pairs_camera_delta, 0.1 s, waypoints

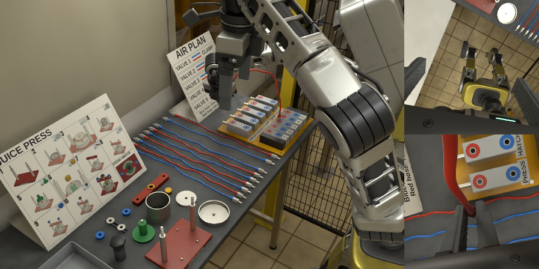R 82 -108 1502, 20 60 78, 81 34 -47, 13. L 63 -89 767, 0 80 60, 35 -56 75, 110. Base. Camera 952, 0 -80 -60

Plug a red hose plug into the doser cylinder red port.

R: position x=+29 y=-23 z=+35 rotation rx=+0.5 ry=+0.2 rz=-0.3 grip=-13 | L: position x=+1 y=-1 z=+0 | base forward=+0 left=+0 turn_left=+0.0
